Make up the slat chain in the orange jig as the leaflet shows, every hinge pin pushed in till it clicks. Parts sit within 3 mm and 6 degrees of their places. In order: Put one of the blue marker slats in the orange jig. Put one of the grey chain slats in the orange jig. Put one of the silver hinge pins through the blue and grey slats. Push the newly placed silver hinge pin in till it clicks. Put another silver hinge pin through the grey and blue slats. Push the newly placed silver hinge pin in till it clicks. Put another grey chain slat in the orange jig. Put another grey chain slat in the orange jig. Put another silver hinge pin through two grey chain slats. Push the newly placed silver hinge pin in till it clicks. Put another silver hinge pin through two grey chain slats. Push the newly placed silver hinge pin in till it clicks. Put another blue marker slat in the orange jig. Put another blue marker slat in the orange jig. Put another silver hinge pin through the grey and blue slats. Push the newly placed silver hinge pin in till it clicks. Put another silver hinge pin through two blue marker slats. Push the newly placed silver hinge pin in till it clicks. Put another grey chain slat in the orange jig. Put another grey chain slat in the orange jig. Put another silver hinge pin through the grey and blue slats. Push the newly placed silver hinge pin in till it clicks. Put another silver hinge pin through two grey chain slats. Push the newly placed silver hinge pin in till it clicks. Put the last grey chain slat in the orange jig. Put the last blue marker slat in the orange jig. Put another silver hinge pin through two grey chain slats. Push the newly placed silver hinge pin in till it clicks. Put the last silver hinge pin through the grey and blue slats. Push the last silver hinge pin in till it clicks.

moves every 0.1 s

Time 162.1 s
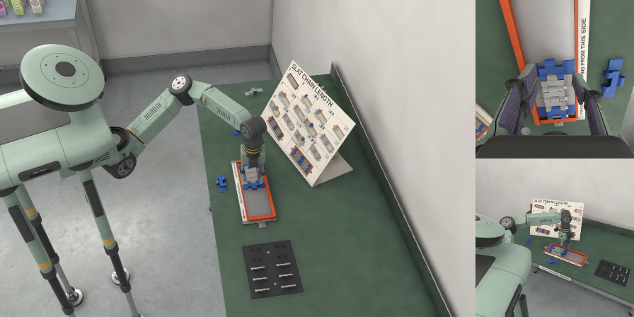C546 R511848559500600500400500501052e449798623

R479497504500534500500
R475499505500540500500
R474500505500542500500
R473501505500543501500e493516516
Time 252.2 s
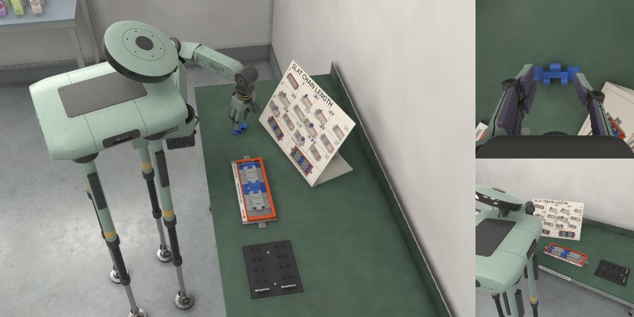C546 R501852639490599510570500571056e434798685

hold
hold
R501507500500500500500
R501514500500499500495
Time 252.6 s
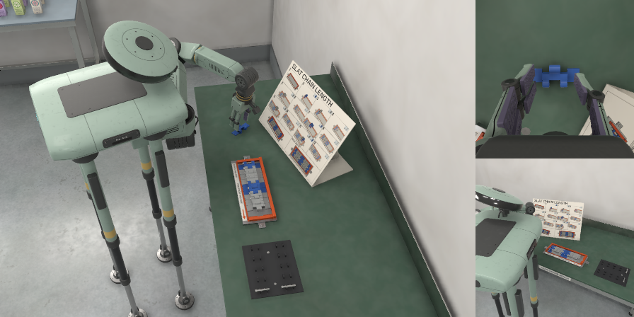C546 R501854639490599510570500571056e434799685

R500515500
R500511500
R500506500
hold
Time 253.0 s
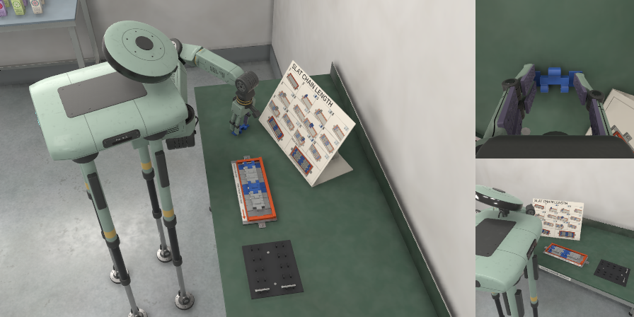C546 R501858639490599510570500572053e434800686

hold
R500500500500500500485
hold
hold
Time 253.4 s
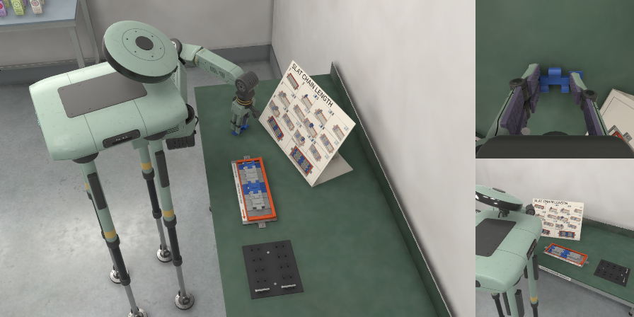C546 R501858639490599510570500572043e434800686

hold
hold
R500500500500500500491
hold
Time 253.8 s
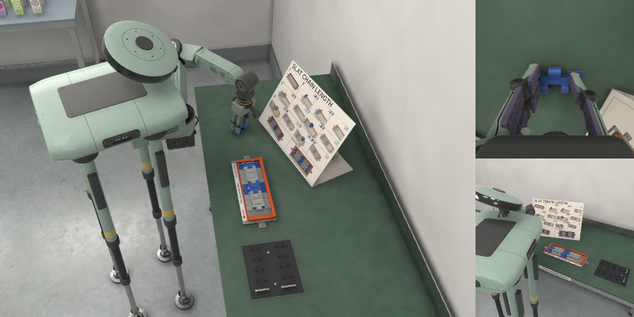C546 R501858639490599510570500572042e434800686

hold
R500486500
R500474499500501500500
R500475494500505500500
